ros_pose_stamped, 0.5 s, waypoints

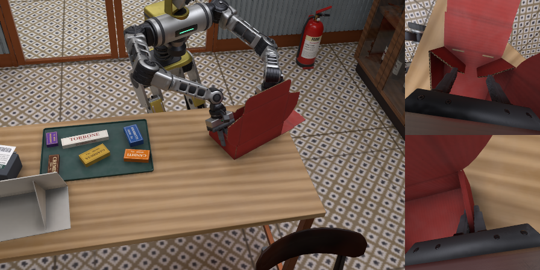R 566 -107 41, 46 1 -89, 0 -100 -1, 9. L 552 116 84, 1 0 -100, 100 -2 1, 66. Base. Camera 1503 -978 1377, -55 44 -71, 58 81 5
right_pose: {position: {x: 0.5657, y: -0.1066, z: 0.0412}, orientation: {x: -0.972, y: -0.002, z: -0.236, w: 0.004}}
right_gripper: {position: 0.0087}
left_pose: {position: {x: 0.5520, y: 0.1160, z: 0.0843}, orientation: {x: 0.714, y: 0.700, z: 0.003, w: 0.004}}
left_gripper: {position: 0.0663}
base: {forward: 0.0000, left: 0.0000, turn_left: 0.000}

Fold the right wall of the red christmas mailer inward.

right_pose: {position: {x: 0.5675, y: -0.1085, z: 0.0208}, orientation: {x: -0.970, y: -0.001, z: -0.242, w: 0.001}}
right_gripper: {position: 0.0083}
left_pose: {position: {x: 0.5513, y: 0.1172, z: 0.0741}, orientation: {x: 0.714, y: 0.700, z: -0.001, w: -0.001}}
left_gripper: {position: 0.0669}
base: {forward: -0.0001, left: 0.0000, turn_left: 0.000}
